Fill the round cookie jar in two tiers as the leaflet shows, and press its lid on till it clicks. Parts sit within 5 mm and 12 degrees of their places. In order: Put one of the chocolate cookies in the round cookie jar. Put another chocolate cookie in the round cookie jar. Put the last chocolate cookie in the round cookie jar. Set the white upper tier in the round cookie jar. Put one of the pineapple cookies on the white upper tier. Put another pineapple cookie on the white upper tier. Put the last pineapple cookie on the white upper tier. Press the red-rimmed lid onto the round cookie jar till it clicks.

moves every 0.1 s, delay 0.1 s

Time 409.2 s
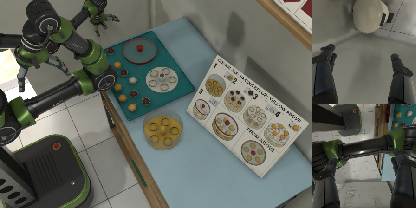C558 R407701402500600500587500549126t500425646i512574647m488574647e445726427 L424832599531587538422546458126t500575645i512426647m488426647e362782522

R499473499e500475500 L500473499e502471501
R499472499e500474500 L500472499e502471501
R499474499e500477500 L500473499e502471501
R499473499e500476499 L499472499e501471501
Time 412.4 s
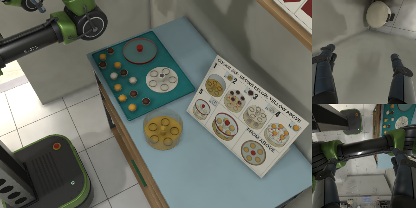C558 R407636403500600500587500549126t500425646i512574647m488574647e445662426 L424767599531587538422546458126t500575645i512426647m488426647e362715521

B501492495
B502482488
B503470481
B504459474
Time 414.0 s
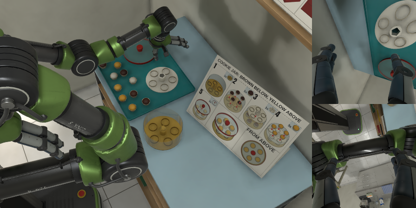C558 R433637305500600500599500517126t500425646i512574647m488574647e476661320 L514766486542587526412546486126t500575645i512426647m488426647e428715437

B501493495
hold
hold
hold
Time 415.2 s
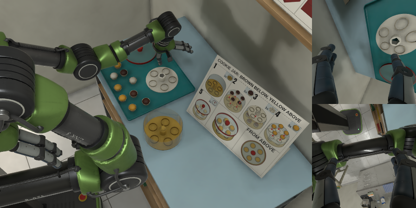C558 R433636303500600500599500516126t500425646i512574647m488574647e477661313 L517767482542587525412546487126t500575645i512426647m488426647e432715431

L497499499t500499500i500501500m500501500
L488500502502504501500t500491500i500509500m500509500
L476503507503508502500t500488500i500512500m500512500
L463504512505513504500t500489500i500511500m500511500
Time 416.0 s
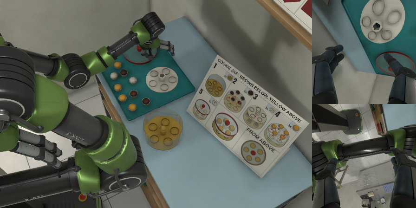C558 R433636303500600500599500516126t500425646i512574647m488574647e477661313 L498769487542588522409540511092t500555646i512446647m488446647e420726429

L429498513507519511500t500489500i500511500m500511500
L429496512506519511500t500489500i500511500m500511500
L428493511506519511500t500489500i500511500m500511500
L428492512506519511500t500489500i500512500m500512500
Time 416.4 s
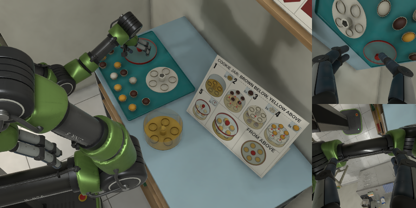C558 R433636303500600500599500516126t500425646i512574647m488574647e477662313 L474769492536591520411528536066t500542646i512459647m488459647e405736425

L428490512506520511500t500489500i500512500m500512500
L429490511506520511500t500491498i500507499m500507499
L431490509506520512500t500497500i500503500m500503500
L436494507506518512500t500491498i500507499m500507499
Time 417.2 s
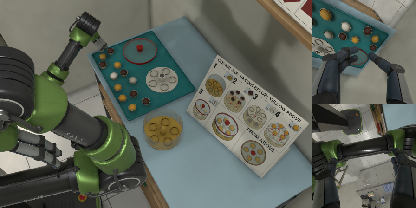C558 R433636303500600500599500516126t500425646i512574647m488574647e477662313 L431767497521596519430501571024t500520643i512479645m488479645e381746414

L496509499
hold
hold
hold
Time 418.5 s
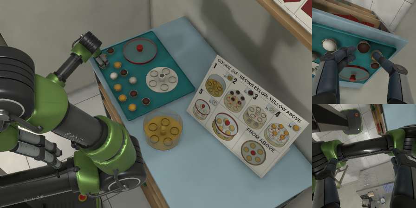C558 R433636303500600500599500516126t500425646i512574647m488574647e477662313 L430794499522596517437500578039t500529646i512473647m488473647e376747408

L499510499t500495500i500504500m500504500
L499505499i500505500m500505500
L499503499t500495500i500505500m500505500
Lt500499500i500501500m500501500
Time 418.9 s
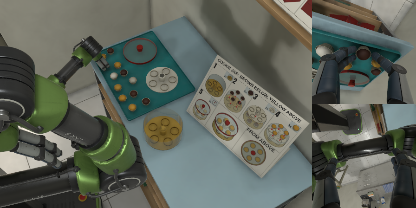C558 R433636303500600500599500516126t500425646i512574647m488574647e477662313 L430799499522596517437500578034t500526646i512475647m488475647e375747408

Lt500496499i500502499m500503499
Lt500494498i500503499m500504499
hold
Lt500494498i500504499m500505498
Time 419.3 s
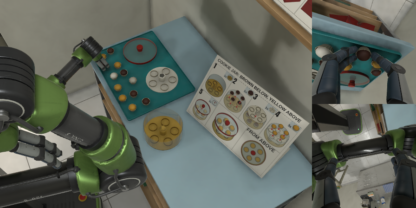C558 R433636303500600500599500516126t500425646i512574647m488574647e477662313 L430799499522596518437500578030t500524645i512477646m488476647e375747408

Lt500496499m500505499
Lm500504499
L499497500
L499486500
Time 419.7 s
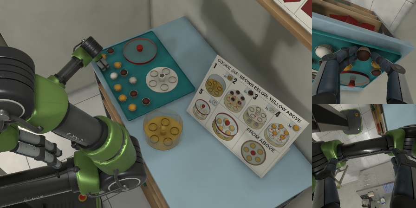C558 R433636303500600500599500516126t500425646i512574647m488574647e477662313 L430799499522596517437500578029t500523645i512477646m488476646e375747408

L501473498
L508462490
L517459479500501500500
L530465465500504500500
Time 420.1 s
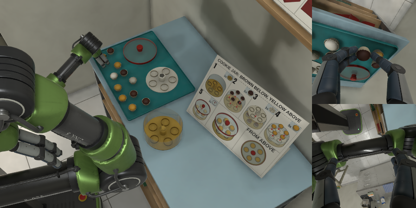C558 R433636303500600500599500516126t500425646i512574647m488574647e477662313 L432790497522596518437500578029t500523645i512477646m488476646e376747408

L540475455500507500500m500505499
L547484448500509500500t500495499
L549489446500511499500m500506499
L549492445500512499500
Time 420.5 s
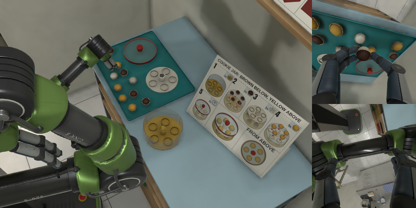C558 R433636303500600500599500516126t500425646i512574647m488574647e477662313 L446782482523596517443499582029t500523645i512478646m488477646e377747406

L549493444499513499500i500504499
L549492444499513500500
L549492445499513500500
L549492445499513500500
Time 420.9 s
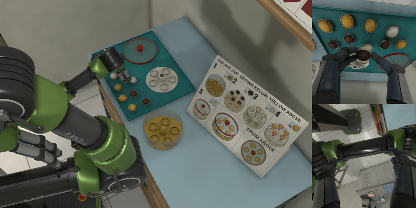C558 R433636303500600500599500516126t500425646i512574647m488574647e477662313 L463779463525596513456499590029t500523645i512478646m488477647e380747404

L550492445499513499500
L550492444499513499500
L549493445500513499500
L549494445500512500500
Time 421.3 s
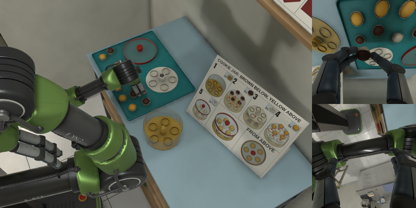C558 R433636303500600500599500516126t500425646i512574647m488574647e477662313 L481777444527596509471500596029t500523645i512478646m488477647e388745404

L549495445500512500500
L549496445499512500500
L548498446499511499500
L544499450499508499500
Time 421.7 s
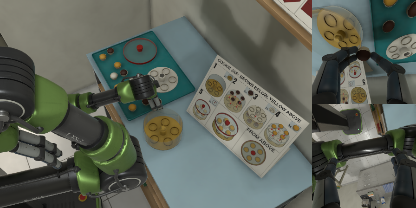C558 R433636303500600500599500516126t500425646i512574647m488574647e477662313 L499776426527596505485499599029t500523645i512478646m488477647e400742401

L539500455499506499500
L530504465
L522507475
L512506486
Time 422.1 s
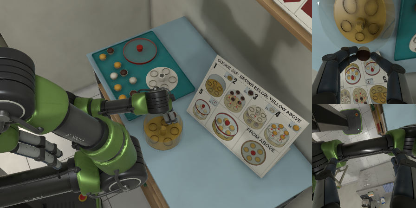C558 R433636303500600500599500516126t500425646i512574647m488574647e477662313 L513777411528596503491500600029t500523645i512478646m488477647e412737396

Lt500497500i500502500m500504499
hold
Lt500496499
hold
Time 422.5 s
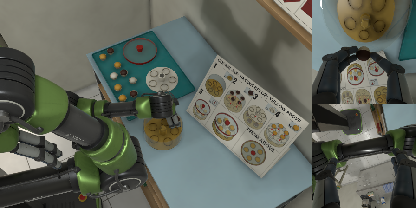C558 R433636303500600500599500516126t500425646i512574647m488574647e477661313 L515778408528596502491500600030t500524646i512478646m488477647e415735395

hold
hold
L499500501
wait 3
L498513499
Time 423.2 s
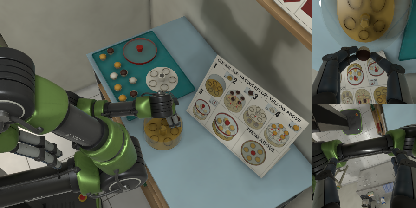C558 R433636303500600500599500516126t500425646i512574647m488574647e477662313 L515778409528596502491500600029t500523645i512477646m488477647e415735395

L498527498
L498538498
L499539499501501500500
L499535500
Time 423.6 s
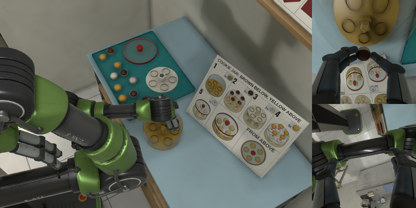C558 R433636303500600500599500516126t500425646i512574647m488574647e477662313 L515786408528596502491500600029t500523645i512477646m488477647e414736395

L499528500i500504499m500505498
L498520500t500495499m500506498
L498513500t500497499i500502499m500504499
L499508500t500499500i500501500m500501500
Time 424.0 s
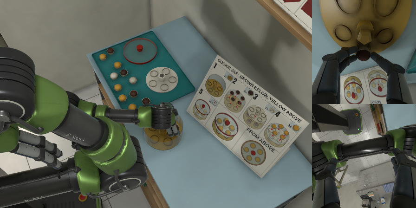C558 R433636303500600500599500516126t500425646i512574647m488574647e477662313 L515797408528596503492499600029t500523645i512478646m488477646e414736395

L499504500t500501500i500499500m500499500
Lt500502500i500497500m500498500
Lt500503500i500496500m500496500
Lt500504500i500496500m500496500
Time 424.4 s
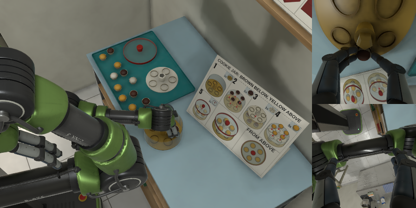C558 R433636303500600500599500516126t500425646i512574647m488574647e477662313 L515799408528596503492499600032t500525646i512476646m488476647e414736395

hold
hold
L499485500i500499500
L499469500
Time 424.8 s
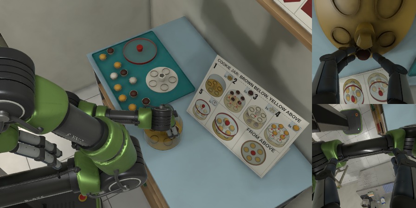C558 R433636303500600500599500516126t500425646i512574647m488574647e477662313 L515799408528596503492499600039t500529646i512473647m488472647e414736395

L498450501
L495442505
L483448522
L470463540499501500500
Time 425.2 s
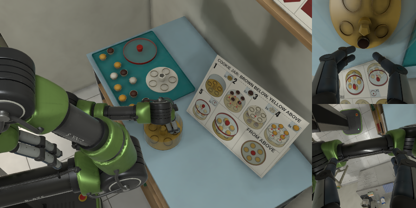C558 R433636303500600500599500516126t500425646i512574647m488574647e477662313 L514785409529596503492500600040t500529646i512472647m488472647e413736395

L459482556499503500500
L453495563500504500500
L451503566500505500500
L452506566501505500500
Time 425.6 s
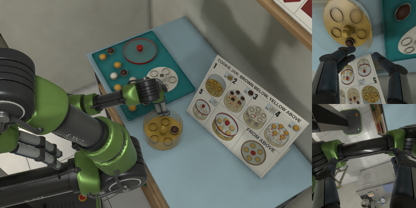C558 R433636303500600500599500516126t500425646i512574647m488574647e477662313 L502776425529596501495500600040t500529646i512472647m488472647e403741401

L452506565501505500500
L452506565501505500500
L452506564500505500500
L452507565500505500500
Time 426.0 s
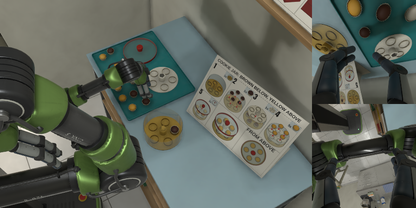C558 R433636303500600500599500516126t500425646i512574647m488574647e477662313 L486778448529596499501500600040t500529646i512472647m488472647e389745405

L452509564501505500500
L453512563501505500500
L456513559501504500500
L461515552
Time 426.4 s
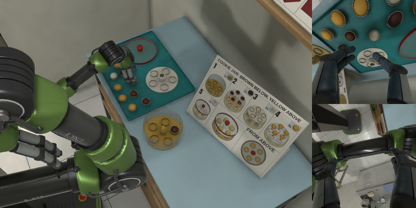C558 R433636303500600500599500516126t500425646i512574647m488574647e477662313 L469781470529596497508501600040t500529646i512472647m488472647e381746407

L470517539501501500500
L479519526
L488513514
hold
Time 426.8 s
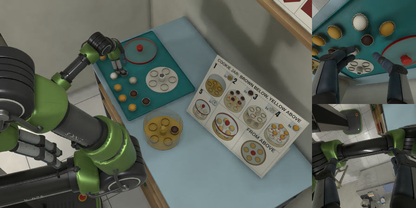C558 R433636303500600500599500516126t500425646i512574647m488574647e477662313 L458787485529596497510500599040t500529646i512472647m488472647e379746409

L498501501
hold
hold
hold
hold
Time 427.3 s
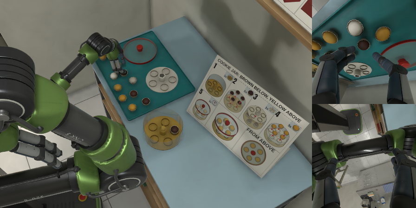C558 R433636303500600500599500516126t500425646i512574647m488574647e477662313 L456789487529596497510500600040t500529646i512472647m488472647e379747409

hold
L500499498
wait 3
L499509499
L498518500
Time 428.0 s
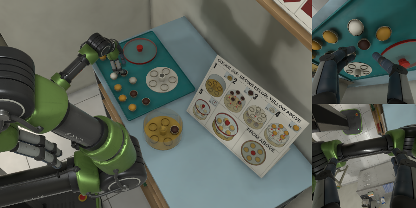C558 R433636303500600500599500516126t500425646i512574647m488574647e477662313 L457789487529596497510500600040t500529646i512472647m488472647e379747409

L498523500
L499521500
L499515499
L499510499t500496500i500504500m500504500
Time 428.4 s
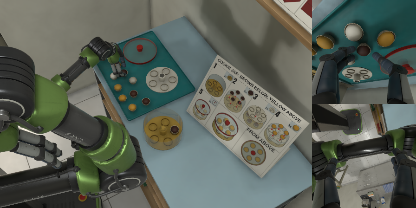C558 R433636303500600500599500516126t500425646i512574647m488574647e477662313 L456796487528596497510500600040t500529646i512472647m488472647e378747409

L499505499t500495500i500505500m500505500
Lt500495500i500505500m500505500
Lt500495500i500505500m500505500
Lt500497499i500501499m500502499
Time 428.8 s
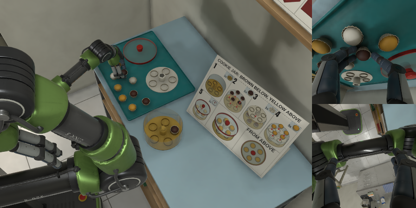C558 R433636303500600500599500516126t500425646i512574647m488574647e477662313 L456799487529596497510500600032t500525646i512477647m488475647e378747409

Lt500495498i500503499m500504499
hold
Lm500505499
hold
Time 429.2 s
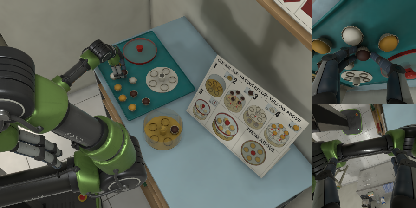C558 R433636303500600500599500516126t500425646i512574647m488574647e477662313 L456799487529596497510500600030t500523645i512477646m488475647e378747409

hold
L499486499
L501472497500501500500
L507459487500502500500
L514456473500505500500
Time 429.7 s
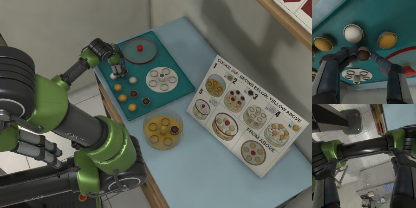C558 R433636303500600500599500516126t500425646i512574647m488574647e477662313 L457795487529596497510500600030t500523645i512477646m488476647e378747409

L523464455500511500500
L530475442500517500500
L535484434500523500500t500495499i500504499m500506498
L536489432499526500500t500494499i500505499
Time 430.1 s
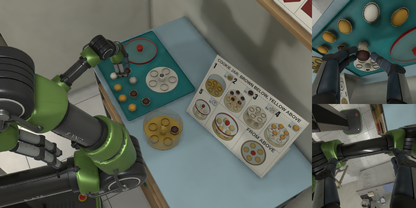C558 R433636303500600500599500516126t500425646i512574647m488574647e477662313 L464783474528596495521499598030t500523645i512477646m488476647e378747406

L537490431499528500500
L537491432499528500500
L538490431499528500500
L538491431499528500500
